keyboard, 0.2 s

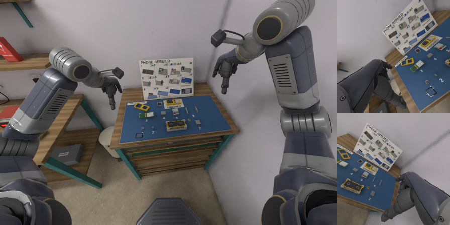R 199 240 393, 0 100 0, -2 0 100, 72, tips 15 -12 123, 15 106 124, 6 44 75, -10 40 66, -22 39 60. L -241 336 408, 0 100 0, 2 0 -100, 72, tips 15 12 123, 15 -106 124, 6 -44 75, -10 -40 67, -21 -39 59. Base. Camera 606, 0 72 69, 100 0 0

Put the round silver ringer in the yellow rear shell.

R> d1 x1 L> x1 B 7 -4 0.4
